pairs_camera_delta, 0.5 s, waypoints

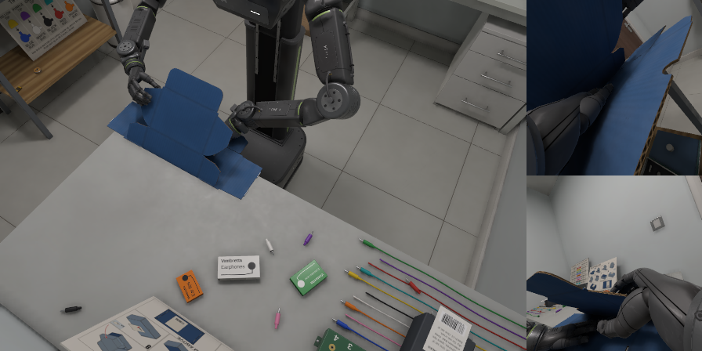R -339 -254 1094, 78 63 2, -38 50 -78, 46, tips 12 10 104, 18 69 105, 3 69 105, -11 70 102, -23 73 92. L -191 -82 1175, -37 60 71, 84 -12 53, 25, tips 47 -87 63, 22 -120 81, 3 -129 85, -15 -122 82, -33 -103 72. Base. Camera 1740, 3 -50 -86

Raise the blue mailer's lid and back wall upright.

R: position x=-45 y=+39 z=-85 rotation rx=+19.8 ry=+12.6 rz=-6.7 grip=+2 thumb thumb_x=+0 thumb_y=-1 thumb_z=+0 index index_x=+0 index_y=+1 index_z=+0 middle middle_x=+0 middle_y=+1 middle_z=+0 ring ring_x=+0 ring_y=+2 ring_z=+0 little little_x=+0 little_y=-1 little_z=+0 | L: position x=+2 y=+3 z=+7 rotation rx=+1.2 ry=+1.6 rz=-0.9 grip=-15 thumb thumb_x=+0 thumb_y=+0 thumb_z=+0 index index_x=+0 index_y=+4 index_z=+5 middle middle_x=+0 middle_y=+10 middle_z=+10 ring ring_x=+1 ring_y=+6 ring_z=+7 little little_x=+0 little_y=-1 little_z=-2 | base forward=+0 left=+0 turn_left=+0.0
